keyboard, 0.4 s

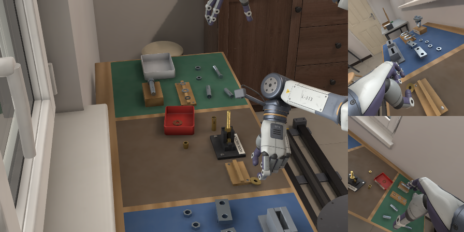R 149 575 1443, 0 100 0, -99 0 -14, 96, tips 15 -12 123, 21 106 124, 4 106 125, -13 107 122, -28 104 102. L 188 831 1042, -28 96 -5, -7 3 100, 23, tips 17 -20 107, 17 -73 108, 6 -44 74, -10 -40 66, -22 -39 59. Camera 867, -2 53 85, 100 3 0

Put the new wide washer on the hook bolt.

L> f15 w1 j1 x1
